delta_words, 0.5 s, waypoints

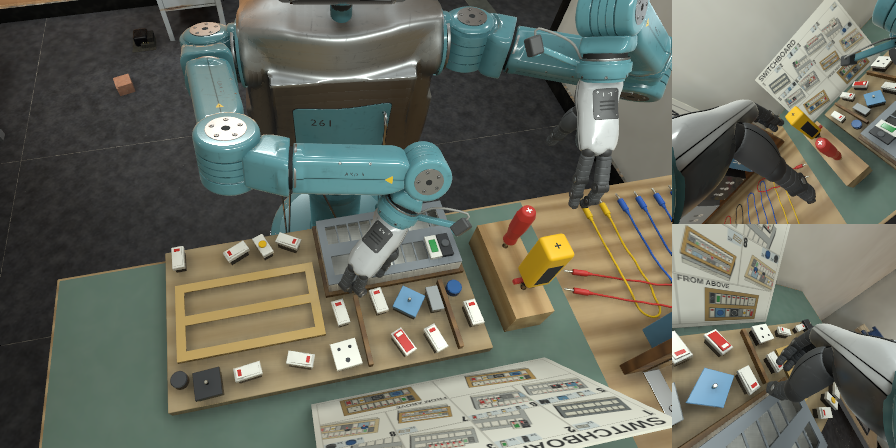R 59 739 337, 0 100 0, -75 0 -66, 29, tips 15 24 125, 21 69 126, 4 69 126. L 348 575 445, 0 100 0, -9 0 100, 96, tips 15 12 123, 21 -106 124, 4 -106 125. Camera 854, 0 86 52, 100 0 0

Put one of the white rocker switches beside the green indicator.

R left 48 down 21 near 34 cw 23 close 1t500500500i500500500m500500500 L up 1
